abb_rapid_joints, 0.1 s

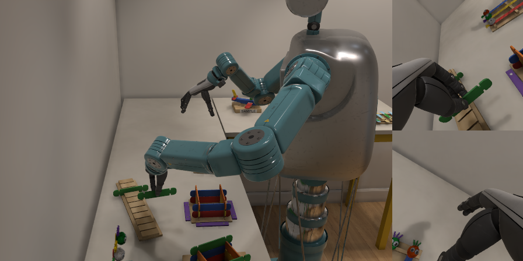R joints 40 23 -42 126 15 -107 49, 456 -122 952, 0 0 -100, 100 0 0, 96, tips 15 -12 123, 21 106 124, 4 106 125. L joints 39 71 -52 99 102 -42 -48, 449 327 860, 5 -6 -100, -56 82 -8, 0, tips 15 -40 124, 24 -54 125, 6 -54 125. Torso joints 319. Base. Camera 56 1287 1508, 25 -88 -40, -96 -28 2
T_ROB_R: MoveAbsJ [40.2,22.7,-41.5,125.7,15.0,-107.1,49.0], vmax, fine, tool0;
T_ROB_R: g_MoveTo 96.0;
T_ROB_R: Set_thumb [15.0,-12.0,123.1];
T_ROB_R: Set_index [21.2,105.6,124.3];
T_ROB_R: Set_middle [4.0,106.3,125.3];
T_ROB_L: MoveAbsJ [38.7,71.5,-52.0,99.3,101.7,-41.7,-48.4], vmax, fine, tool0;
T_ROB_L: g_MoveTo 0.0;
T_ROB_L: Set_thumb [14.9,-40.4,124.2];
T_ROB_L: Set_index [23.7,-53.9,125.5];
T_ROB_L: Set_middle [6.0,-54.0,125.3];
Set_torso [318.6];
Set_base [0.0,0.0,0.0];

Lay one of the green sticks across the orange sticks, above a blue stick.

T_ROB_L: MoveAbsJ [36.7,74.6,-53.3,109.8,97.2,-39.5,-42.9], vmax, fine, tool0;
T_ROB_L: Set_thumb [16.2,-50.5,120.7];
T_ROB_L: Set_index [22.6,-48.9,123.6];
T_ROB_L: Set_middle [5.9,-49.2,123.0];
